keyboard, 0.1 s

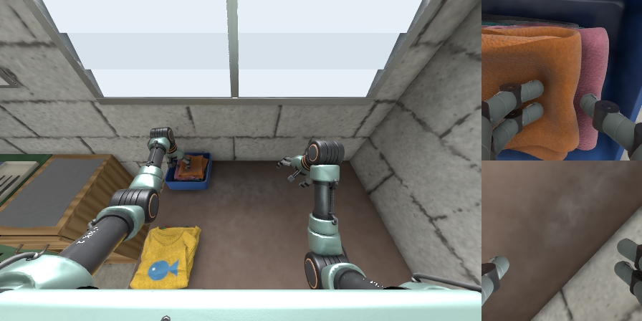R 208 547 379, -10 94 34, -69 -31 65, 99, tips 0 -58 146, 12 58 146, -12 58 147. L -311 674 524, 4 99 11, -100 4 0, 33, tips 0 26 145, 12 -25 146, -12 -25 146. Base. Head 0 50. Camera 768, 0 77 64, 100 0 0

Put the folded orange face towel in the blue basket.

L> l1 x7 thumb 0 2 1 index 0 0 1 middle 0 0 1
